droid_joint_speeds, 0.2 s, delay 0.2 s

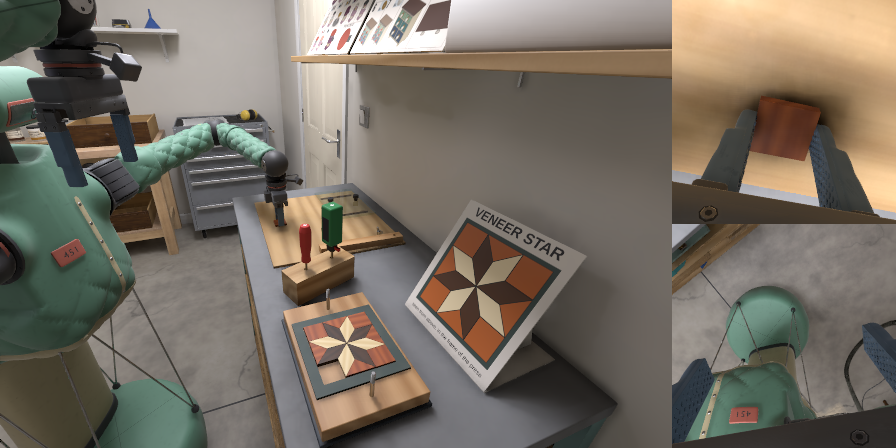R joints 136 55 -86 126 -43 105 -101, 429 -202 411, 0 0 -100, 0 -100 0, 110. L joints 115 76 -114 131 94 -86 75, 559 384 31, 0 0 -100, 36 -93 0, 40. Torso joints 524. Camera 783 -667 553, -2 89 -45, 100 2 0

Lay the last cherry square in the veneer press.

[0.00, 0.00, 0.00, 0.00, 0.00, 0.00, 0.00, 0.00, 0.08, -0.33, 0.18, 0.03, 0.27, -0.05, 0.33, 0.72, 0.000]
